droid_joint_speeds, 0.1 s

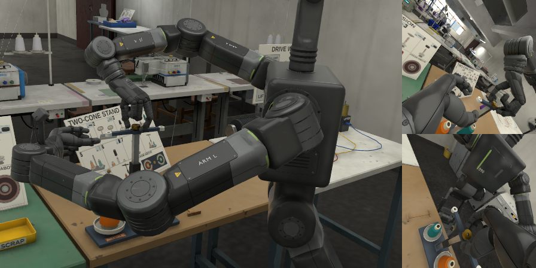R joints 110 12 -112 67 -32 100 62, 421 -45 333, -1 0 -100, -98 20 1, 32, tips 15 23 124, 23 70 125, 6 70 125, -10 40 66, -22 39 59. L joints 61 31 -56 61 143 -72 1, 512 67 323, -64 -75 -12, -76 65 0, 44, tips 15 -17 124, 24 -76 125, 6 -76 125, -10 -41 66, -22 -39 60. Torso joints 378. Base. Camera 93 1070 711, 12 -94 -32, -99 -15 7

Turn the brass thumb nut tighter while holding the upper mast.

[0.01, 0.00, 0.00, 0.01, 0.00, -0.01, 0.01, 0.66, 0.000, 0.000, 0.000, 0.000, 0.000, 0.000, 0.000, 0.000, 0.000, 0.000, 0.000, 0.000, 0.000, 0.000, 0.000, -0.32, -0.47, 0.27, -0.54, -0.19, -0.29, -0.31, 0.54, 0.000, 0.000, 0.000, 0.000, 0.000, 0.000, 0.000, 0.000, 0.000, 0.000, 0.000, 0.000, 0.000, 0.000, 0.000, -0.001, 0.000, 0.000, 0.00]
